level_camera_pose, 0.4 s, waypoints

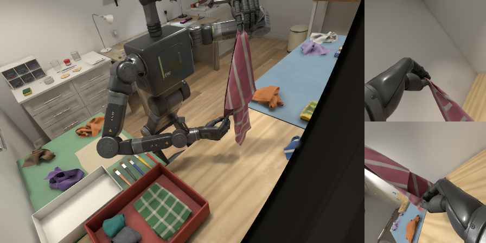R 87 617 716, 70 -5 71, 71 0 -71, 0, tips 16 40 125, 22 53 126, 4 52 126, -13 47 122, -28 49 110. L 154 237 706, -2 67 -74, 2 74 67, 0, tips 15 -44 124, 22 -53 126, 4 -50 126, -12 -47 121, -28 -49 110. Base. Camera 1619, -11 64 76, 99 17 0
R522654429570495571571500429000t500500500i500500500m500500500r500500500l500500500 L538559427498567426502574567000t500500500i500500500m500500500r500500500l500500500 B500500500

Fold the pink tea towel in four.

R521654428570498571571498430000t502525490i498486494m500493496 L540560427498568426502574568000t503480491i497514494m501507497
